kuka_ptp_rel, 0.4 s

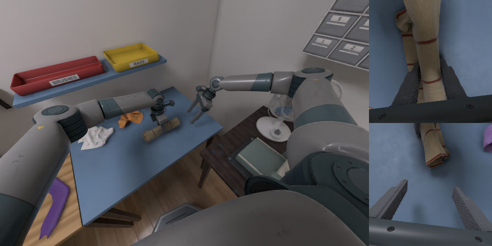R joints 83 59 -102 98 108 -49 -50, 618 -279 79, 12 51 -85, 98 -22 1, 90. L joints 80 2 -101 72 83 -76 -6, 625 -85 18, 0 0 -100, -98 -20 0, 36. Torso joints 708. Base. Head -23 49. Camera 128 -33 650, 60 -25 -76, -38 -92 0

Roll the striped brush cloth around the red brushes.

R: PTP_REL {A1 0.06, A2 0.03, A3 0.01, A4 0.04, A5 0.01, A6 -0.05, A7 0.03}
L: PTP_REL {A1 1.10, A2 0.29, A3 -0.27, A4 1.91, A5 0.78, A6 -0.35, A7 1.43}
L: GRIP(47.9)
